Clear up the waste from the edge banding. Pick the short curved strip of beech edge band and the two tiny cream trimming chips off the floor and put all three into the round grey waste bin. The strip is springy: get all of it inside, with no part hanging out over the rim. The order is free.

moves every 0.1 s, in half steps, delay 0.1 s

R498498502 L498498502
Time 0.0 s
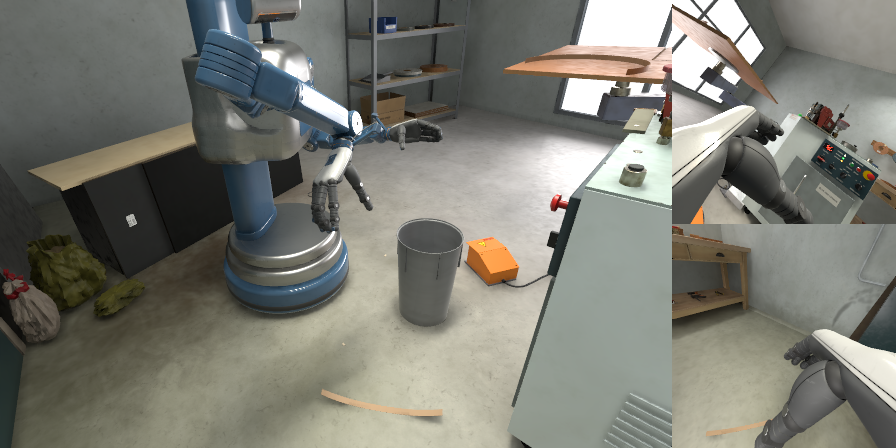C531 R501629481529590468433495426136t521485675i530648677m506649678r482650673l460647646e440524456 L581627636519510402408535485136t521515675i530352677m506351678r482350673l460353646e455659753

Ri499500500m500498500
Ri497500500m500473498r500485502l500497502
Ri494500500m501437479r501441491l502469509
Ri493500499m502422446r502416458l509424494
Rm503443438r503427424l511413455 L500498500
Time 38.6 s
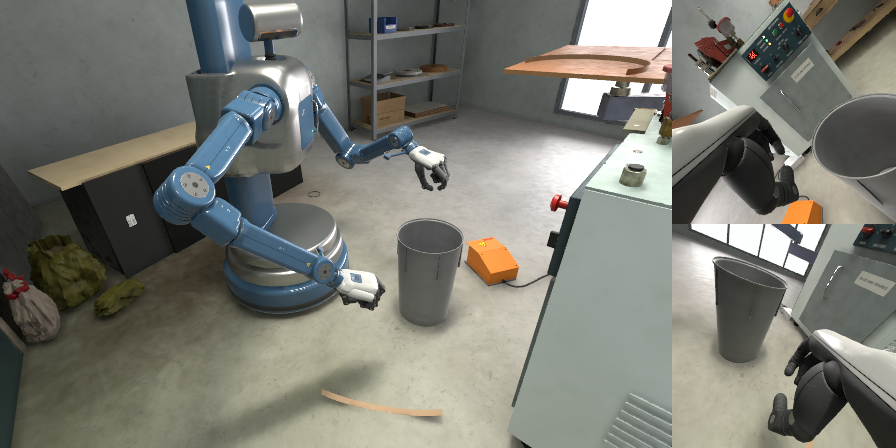C531 R510726494510597524599489506021t524537655i524597657m509562605r486557594l470555584e397595454 L595672603532593481442536573011t525457655i525410657m509438605r486443594l470444584e504673722

R479514486501502494500 L504496528500494500500
R483512485500502492500 L506494527500492500500
R475514481498504492500 L507494533500492500500
R468516474498504492500 L507492543500490500500
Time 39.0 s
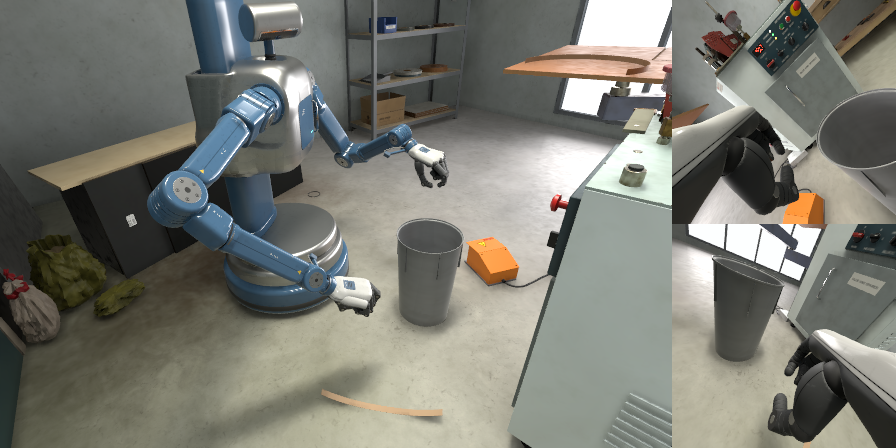C531 R506730490515596523599483504021t524537655i524597657m509562605r486557594l470555584e390599457 L596672609533593482438536570011t525457655i525410657m509438605r486443594l470444584e502673725

R465518471496506493500 L508492549500488502500
R465518471496506491500e447534530 L510492547500488502500
R456522464496508491500e436538538 L511492553498488502500
R441530451492512489500e421542551 L512490567498484502500
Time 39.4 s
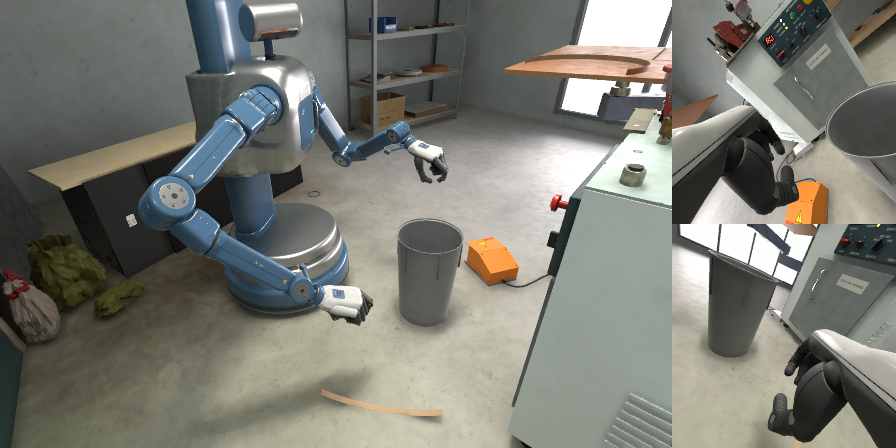C531 R499734483522595521597477501021t524537655i524597657m509562605r486557594l470555584e378605463 L598670620534593484432536564011t525457655i525410657m509438605r486443594l470444584e499673731

R426534442490516490500e413546563 L513488571498482502500
R416534440488518490500e412544570 L511490561500486500500
R414532442486518493500e419542572 L509494541502490500500
R415530444485518497500 L504496520
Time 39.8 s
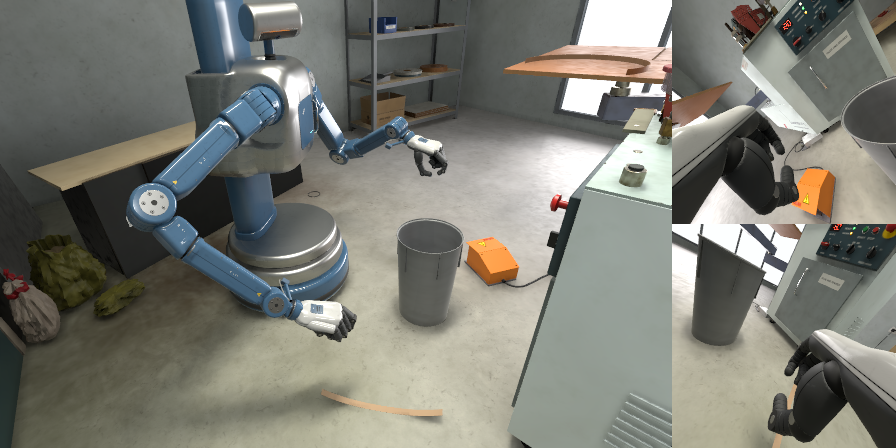C531 R483741470531594511595470491021t524537655i524597657m509562605r486557594l470555584e360614477 L600668634534593486425536556011t525457655i525410657m509438605r486443594l470444584e495672736

R417534448485518499500
R425548453485516499500
R440566457487514499500
R464584467492510500500
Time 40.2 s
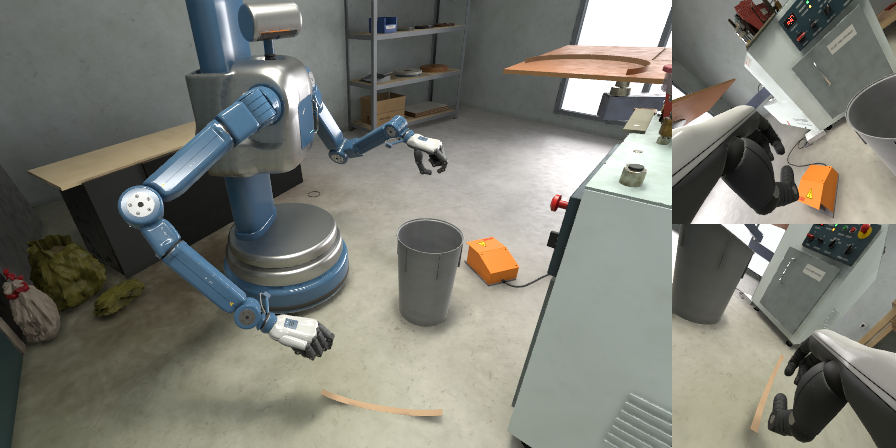C531 R465751458533594498593467483021t524537655i524597657m509562605r486557594l470555584e350623490 L600668635534593487424535555011t525457655i525410657m509438605r486443594l470444584e495672736

R485594477494508499500
R501590484
R506578491
R511558496498502502500
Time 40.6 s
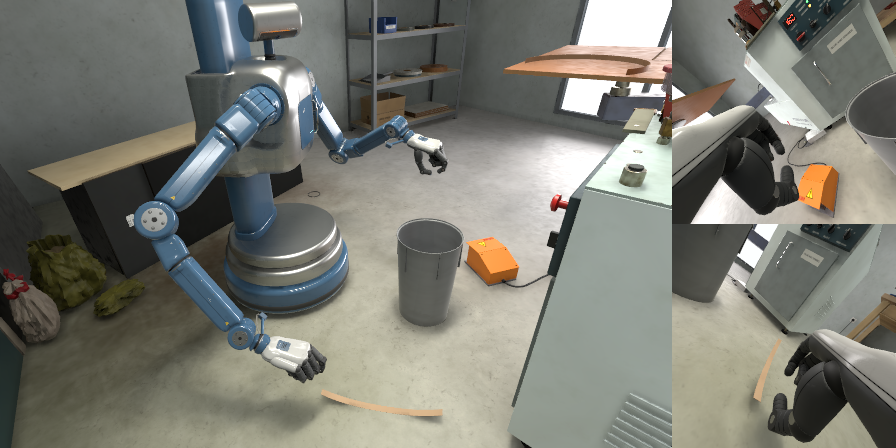C531 R463771452534594494592465480021t524537655i524597657m509562605r486557594l470555584e358639495 L600668635534593488424535555011t525457655i525410657m509438605r486443594l470444584e495672736

R508540498
R504516499
hold
R498496500498500500500
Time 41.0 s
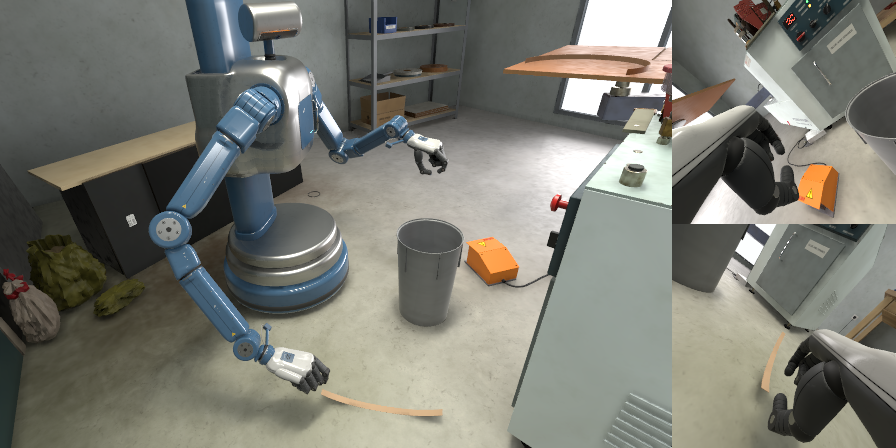C531 R464778452533594493592466480021t524537655i524597657m509562605r486557594l470555584e361643496 L600668635534593488424535555011t525457655i525410657m509438605r486443594l470444584e495672736

hold
hold
R507514503
R513530505500502500500
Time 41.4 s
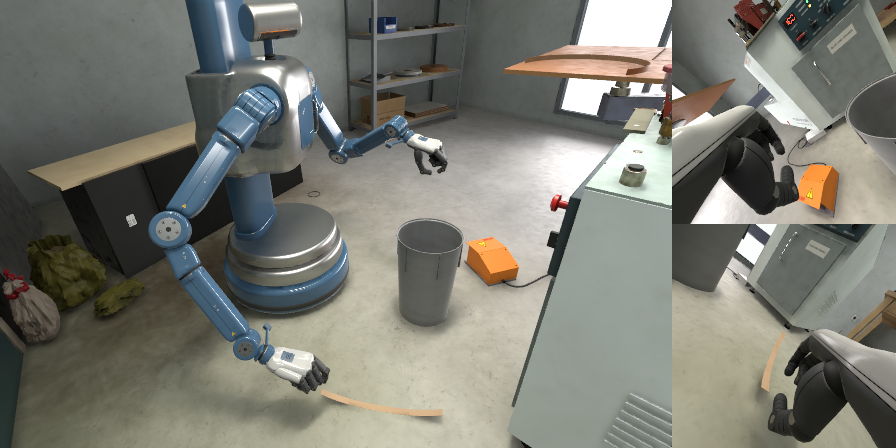C531 R464779452533594492592466480021t524537655i524597657m509562605r486557594l470555584e362644496 L600668635534593488424535555011t525457655i525410657m509438605r486443594l470444584e495672736

R520544506
R523548503500502500500
R525542501
R524532499498502500500
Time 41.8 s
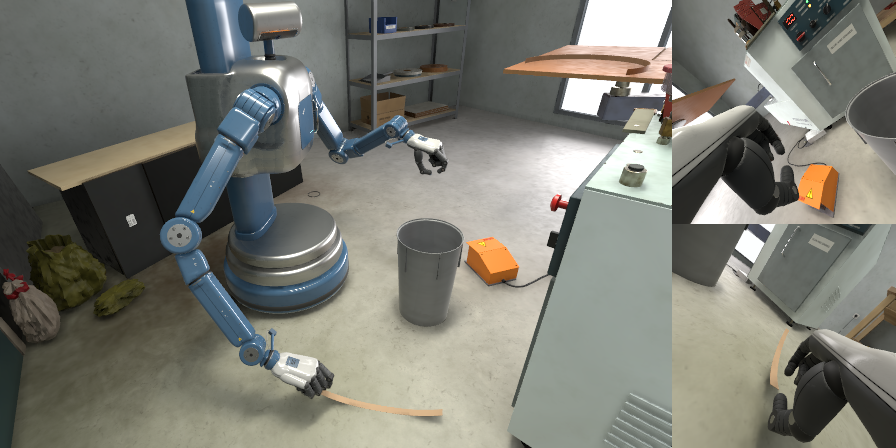C531 R469789453534594493591466479021t524537655i524597657m509562605r486557594l470555584e371653499 L600668635534593488424535555011t525457655i525410657m509438605r486443594l470444584e495672736

R522520495
R518514496
R514510497
R512508498
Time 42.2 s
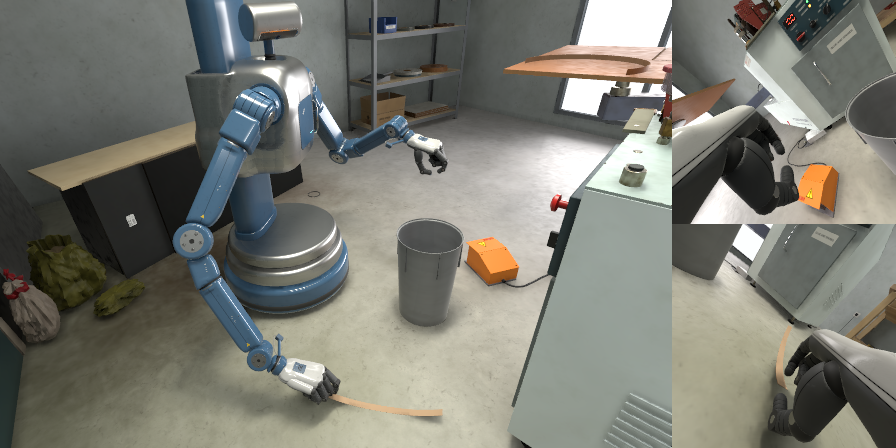C531 R473794452534594492591465478021t524537655i524597657m509562605r486557594l470555584e376657500 L600668635534593488424535555011t525457655i525410657m509438605r486443594l470444584e495672736

R506504499
hold
hold
hold
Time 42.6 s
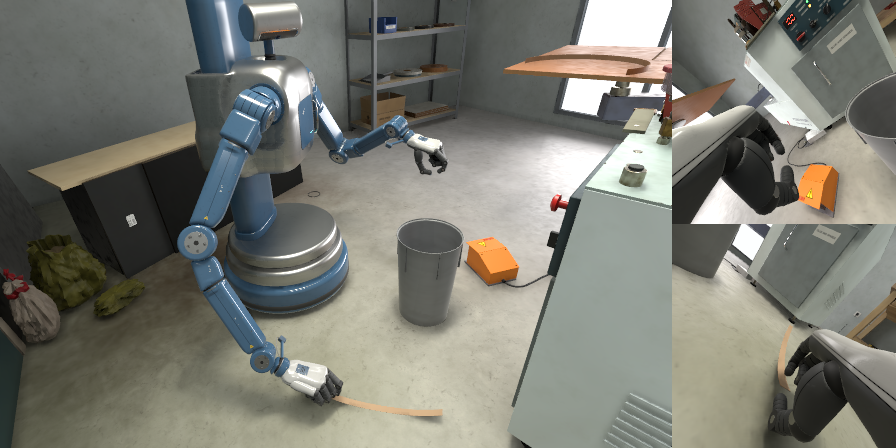C531 R474795452533594492591466478021t524537655i524597657m509562605r486557594l470555584e377658500 L600668635534593488424535555011t525457655i525410657m509438605r486443594l470444584e495672736

Rt500505500i500498500
Rt501508500i501495500
hold
Rt500503500i500495500
Ri500495500
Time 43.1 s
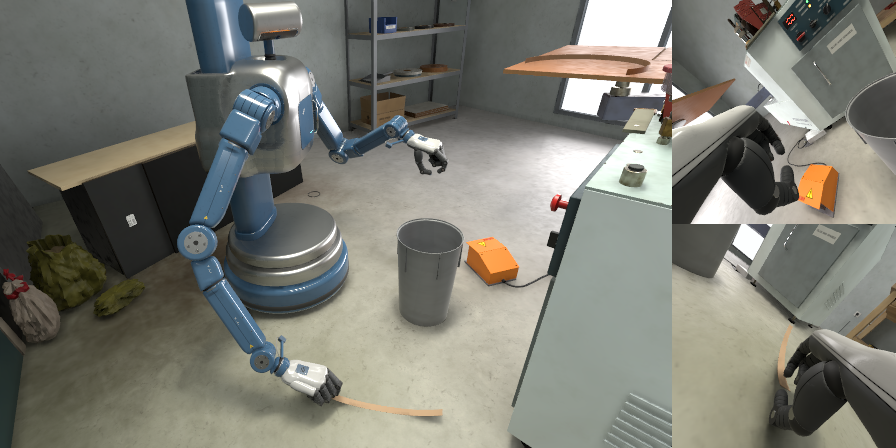C531 R474795452533594492591466478011t525544655i525592657m509562605r486557594l470555584e377658500 L600668635534593488424535555011t525457655i525410657m509438605r486443594l470444584e495672736

Ri500495500
Rt500501500i501495500
Rt500503500i501494500
Rt500504500i501494500
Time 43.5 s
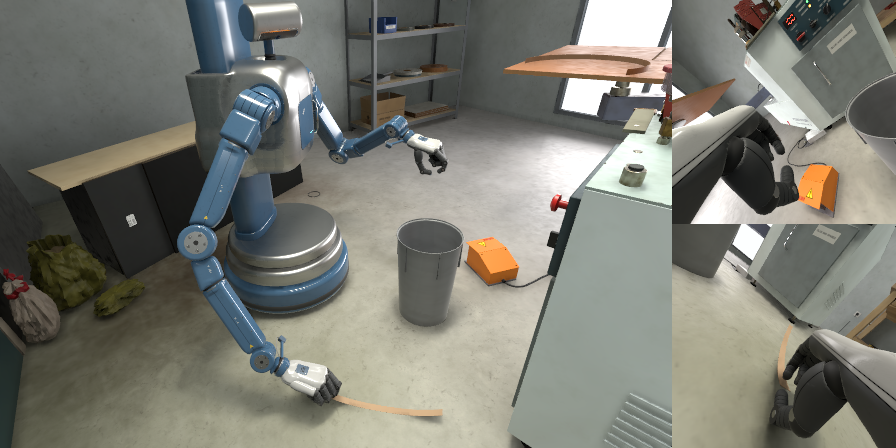C531 R474795452533594492591466478008t524545655i525586657m509562605r486557594l470555584e377658500 L600668635534593488424535555011t525457655i525410657m509438605r486443594l470444584e495672736

Rt500504500i500494500
Rt500503500i500494500
Rt500503500i501494500
Rt500504499i501494499
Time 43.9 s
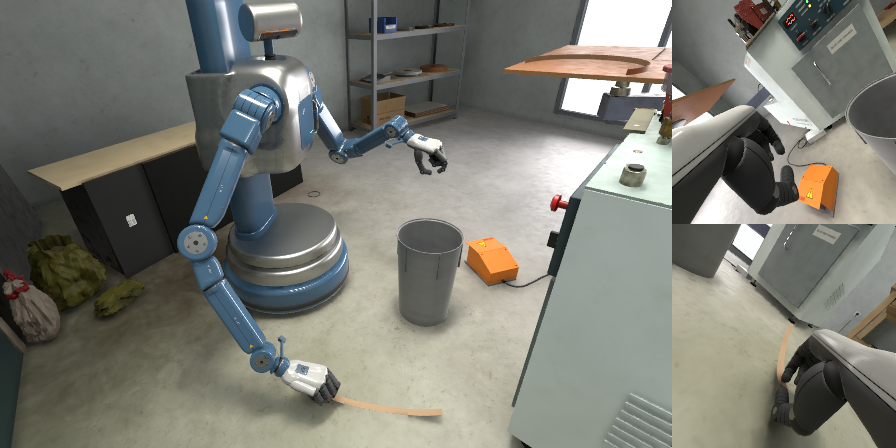C531 R474795452533594492591466478001t524549655i526580658m509562605r486557594l470555584e377658500 L600668635534593488424535555011t525457655i525410657m509438605r486443594l470444584e495672736

Rt500500499i500499499
Rt500502498i500498498m500500499r500500499l501501500
Rt501504498i501496497m500500496r500500496l501501497
Rt501507497i501494497m500500495l501501496
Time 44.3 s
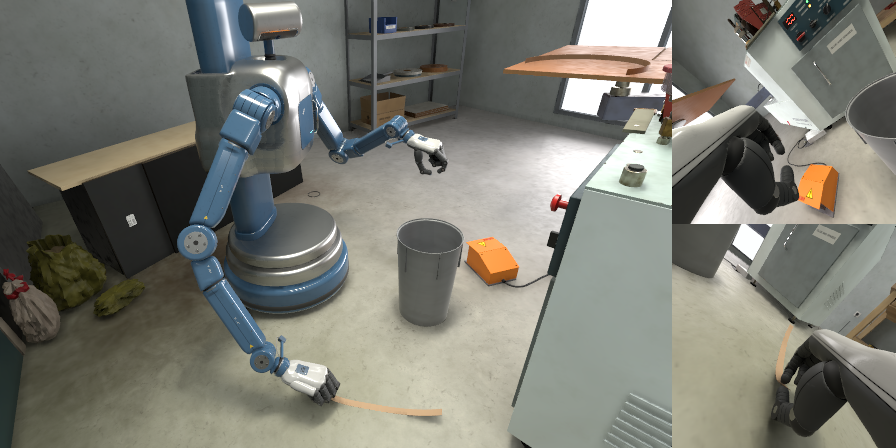C531 R474795452533594492591466478000t524551654i526577656m509562604r486557593l470556583e377658500 L600668635534593488424535555011t525457655i525410657m509438605r486443594l470444584e495672736

Rm500500495r500500496
Rt500506498i500495498m500500495r500500496l501501496
Rm500500496r500500496
Rm500500496r500501496l501501497
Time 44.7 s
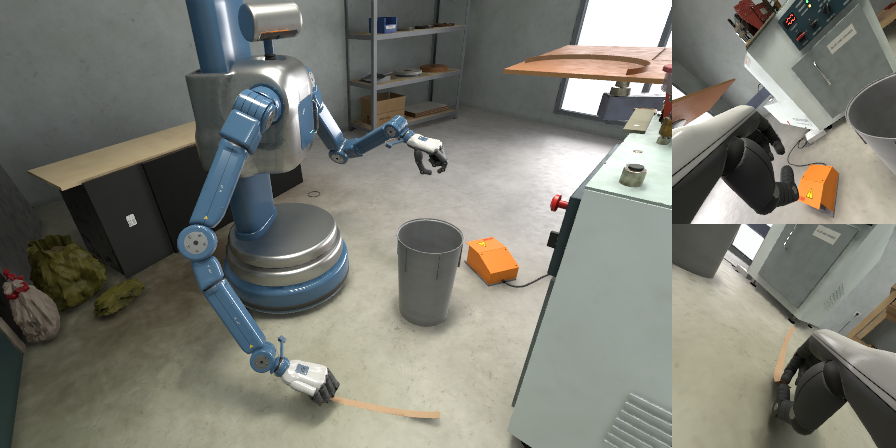C531 R474795452533594492591466478000t525554653i527574655m509562597r486557588l470557578e377658500 L600668635534593488424535555011t525457655i525410657m509438605r486443594l470444584e495672736

Rt501505499i501495499m500500496r500501496l500501497
Rt501505498m500500496r500501496l500501497
Rm500500496r500501496l500501497
Rt501506498i501494498m500501496r500501496l500501497
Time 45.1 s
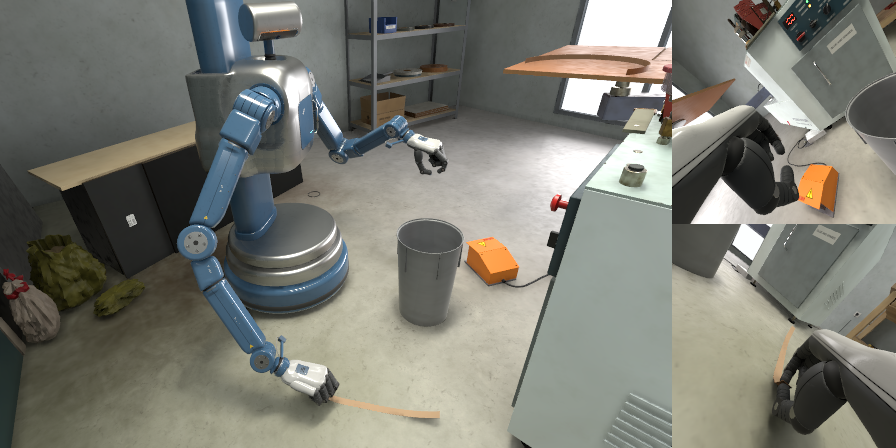C531 R474795452533594492591466478000t525554654i527573656m509562593r486558583l470558575e377658500 L600668635534593488424535555011t525457655i525410657m509438605r486443594l470444584e495672736

hold
R500496500m500502498r499502498 L500496502
R500492500e502494500 L500492502e498498492
R500484500e504486499 L498484502e496490493
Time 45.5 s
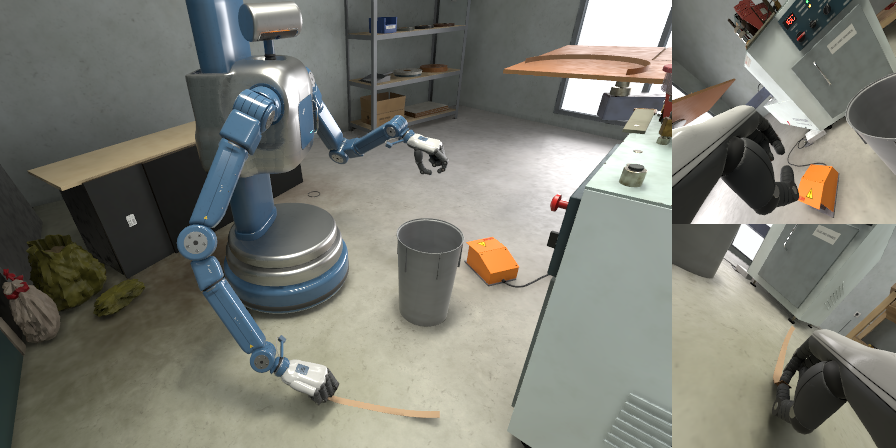C531 R474795452533594492591466478000t525554654i527573656m509564589r486560580l469559572e377658500 L601668635534593488424535555011t525457655i525410657m509438605r486443594l470444584e495672736

R500476500e504480499 L498478500e499480496
R500472500t501508497i501494497r500501499l500501500e502474500 L498472500e502474500
R500466500e502468500 L500468502e502468500
R500460500e502462500 L500460502e502462498
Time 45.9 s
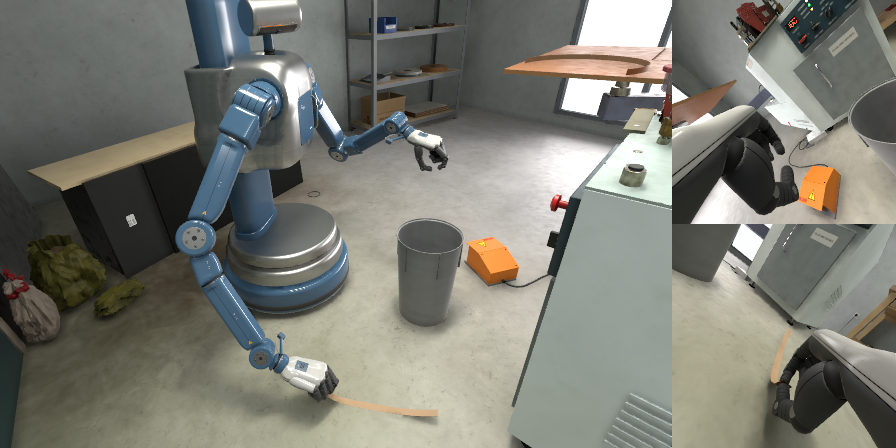C531 R474789452533594492591466478000t525555654i527573656m509564589r486561580l469560572e377652500 L600662635534593488424535555011t525457655i525410657m509438605r486443594l470444584e495667736

R500454500e500458498 L498454502e502458498
R500448500e495454497 L498450500e506458499
R502448500e495454497 L500450502e506458499
R500452500e498458498 L500452502e504458497
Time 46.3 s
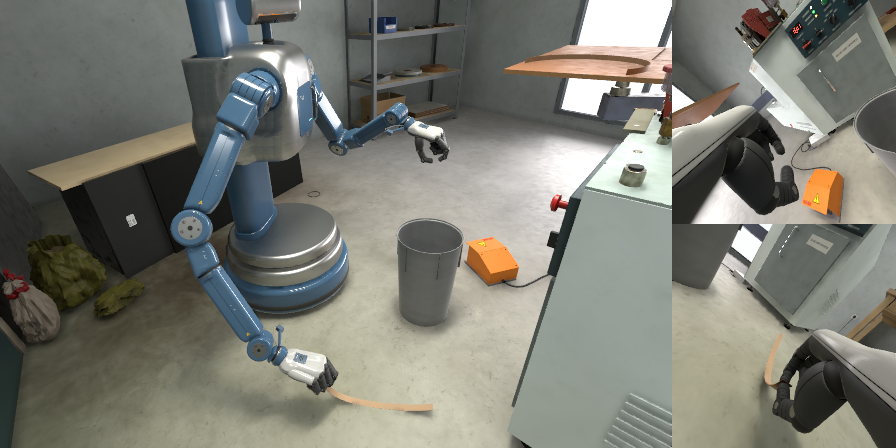C531 R475778452533594492591466478000t525556654i527573656m509564589r486561580l469560572e376642499 L600652635535593488424535555011t525457655i525410657m509438605r486443594l470444584e496657735

R498458502e502460500 L498458502e502460498
R500460502e504462499 L498460500e500460500
R500458500e504462499 L498460500e502460500
R500456500e502460500 L500456502e502460498
